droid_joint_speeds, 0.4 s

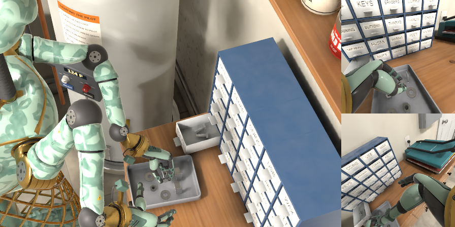R joints 147 -4 -82 133 -93 83 138, 318 -329 312, 54 66 -52, 54 -75 -39, 81, tips 13 -10 103, 18 89 104, 3 90 105. L joints 84 -13 54 79 25 44 -28, 398 -175 62, -1 -59 -81, -100 1 0, 5, tips 13 -27 105, 13 -51 106, 5 -37 56. Torso joints 755. Camera 142 -820 1552, 20 48 -85, 94 -33 3

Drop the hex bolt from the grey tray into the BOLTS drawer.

[0.00, 0.00, 0.00, 0.00, 0.00, 0.00, 0.00, 0.00, 0.000, 0.000, 0.000, 0.000, 0.000, 0.000, 0.000, 0.000, 0.000, 0.03, 0.03, 0.01, 0.03, 0.02, 0.01, 0.00, 1.00, 0.000, 0.000, 0.000, 0.000, 0.000, 0.000, 0.000, 0.000, 0.000, 0.000]
